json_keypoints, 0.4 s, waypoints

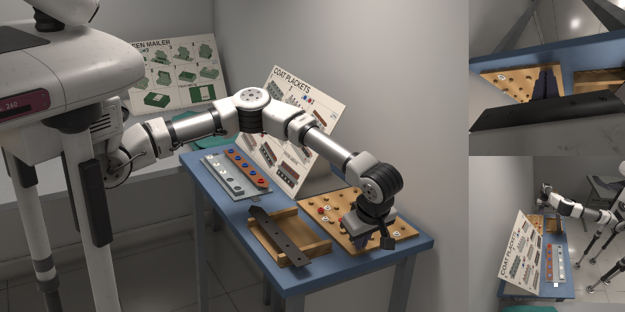R 608 -448 34, 27 26 -93, -91 38 -16, 3. Camera -254 -898 741, 63 63 -46, 70 -71 -1
{"arm": {"points": [576.0, -479.8, 145.3, 618.8, -452.7, 35.9, 598.1, -444.0, 32.3]}}

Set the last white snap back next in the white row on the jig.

{"arm": {"points": [580.2, -436.8, 196.0, 617.8, -416.5, 83.4, 599.4, -409.2, 80.4]}}
